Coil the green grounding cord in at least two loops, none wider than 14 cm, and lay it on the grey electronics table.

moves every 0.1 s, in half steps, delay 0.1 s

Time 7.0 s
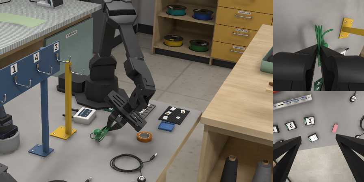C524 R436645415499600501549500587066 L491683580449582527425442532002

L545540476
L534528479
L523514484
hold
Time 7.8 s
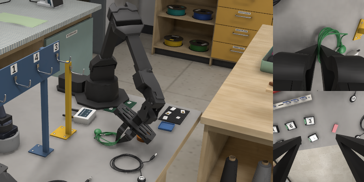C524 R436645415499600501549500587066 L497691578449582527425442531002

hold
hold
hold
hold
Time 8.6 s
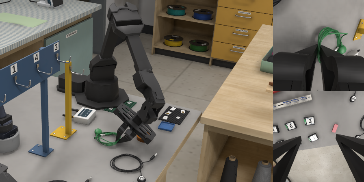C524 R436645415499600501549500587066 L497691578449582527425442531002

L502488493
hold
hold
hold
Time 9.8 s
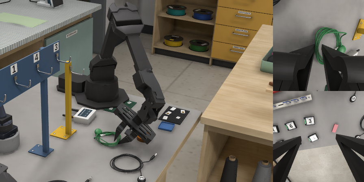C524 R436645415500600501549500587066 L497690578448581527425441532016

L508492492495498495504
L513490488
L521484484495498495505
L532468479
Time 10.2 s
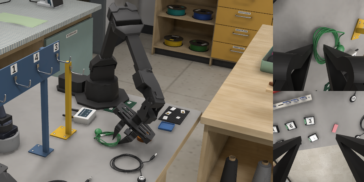C524 R436645415500600501549500587066 L496690578447580528426441531020

L541448477495498495513
L538422478
L532400479497500497514
L528380480
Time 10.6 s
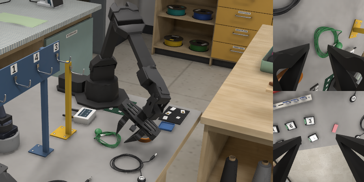C524 R436645415500600501549500587066 L501685576448581528425441531039

L522366482493500496507
L519374485
L513396488
L510424491
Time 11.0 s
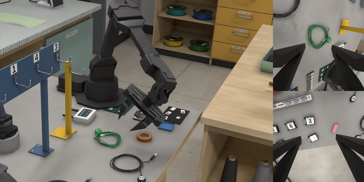C524 R436645415500600501549500587066 L504671574448580529425441530050

L506444492
hold
hold
hold
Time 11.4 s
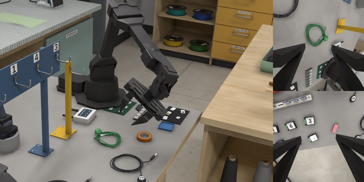C524 R436645415500600501549500587066 L504667574448580529426441530050

hold
hold
hold
hold
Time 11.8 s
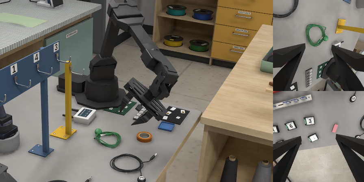C524 R436645415500600501549500587066 L504667574448580529426441530050

hold
hold
hold
hold
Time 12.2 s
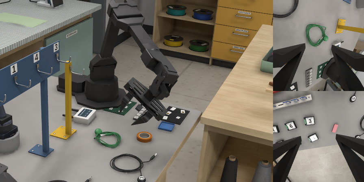C524 R436645415500600501549500587066 L504667574448580529426441530050

hold
hold
hold
hold
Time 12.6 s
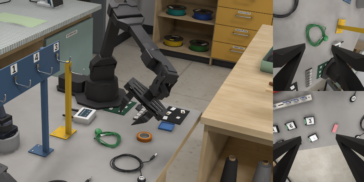C524 R436645415500600501549500587066 L504667574448580529425441531050

done
